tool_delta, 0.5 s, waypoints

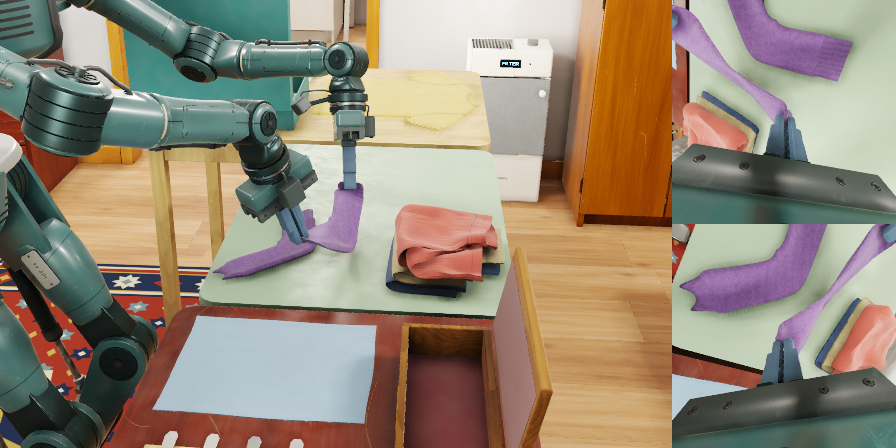R -60 593 1210, 29 93 23, 72 -37 59, 3. L 22 597 1417, 2 93 -37, -5 37 93, 3. Base. Camera 1414, 0 43 90, 100 0 0

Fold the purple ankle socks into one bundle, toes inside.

R526490473494500502502 L527498475506501501503 B500500500
